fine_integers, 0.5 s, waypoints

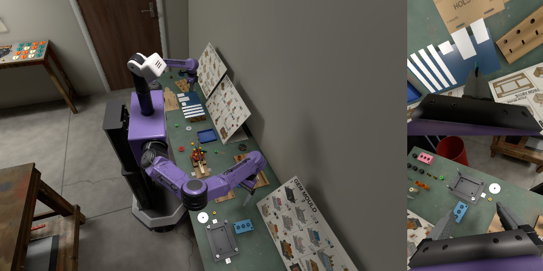R 433 -407 205, -40 -40 -83, -70 72 0, 94. L 331 497 147, 0 1 -100, 44 90 1, 4. Base. Camera 177 -778 1171, 13 62 -78, 99 -16 4
43319,-40730,20520,9671,-23824,3052,9394,33142,49696,14746,-7011,-30602,-161,372,0,0,0

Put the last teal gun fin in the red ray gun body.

43329,-40736,20513,9670,-23829,3047,9394,36197,29646,18981,-16114,-26988,-17,0,-2,0,1
